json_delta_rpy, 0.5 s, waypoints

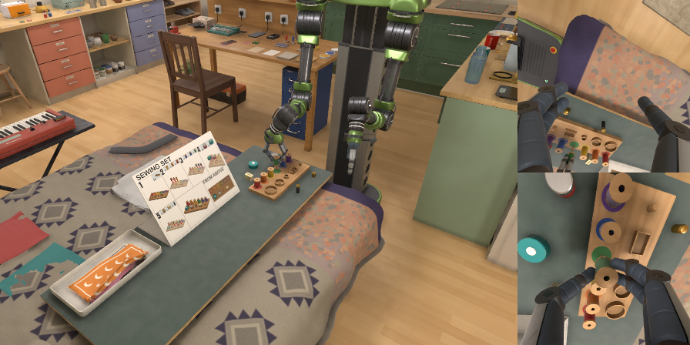R 538 -120 88, -1 11 -99, -27 96 11, 19, tips 0 -18 144, 12 18 146, -12 18 146. L 517 231 177, 1 0 -100, 94 34 1, 100, tips 0 59 146, 12 -58 146, -12 -58 146. Base. Camera 1828 671 1042, -68 -47 -56, -56 83 -1

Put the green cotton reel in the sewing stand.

{"right": {"position": {"x": -1.0, "y": 0.6, "z": -5.1}, "rotation": {"roll": -1.1, "pitch": -0.1, "yaw": 0.0}, "grip": 0.04, "thumb": {"thumb_x": 0.0, "thumb_y": 19.4, "thumb_z": -8.1}, "index": {"index_x": 0.0, "index_y": -16.8, "index_z": -6.9}, "middle": {"middle_x": 0.0, "middle_y": -17.0, "middle_z": -7.0}}, "left": {"position": {"x": -0.1, "y": -0.1, "z": 0.0}, "thumb": {"thumb_x": 0.0, "thumb_y": 0.3, "thumb_z": 0.0}, "index": {"index_x": 0.0, "index_y": -0.3, "index_z": 0.7}, "middle": {"middle_x": 0.0, "middle_y": -0.3, "middle_z": 0.7}}}
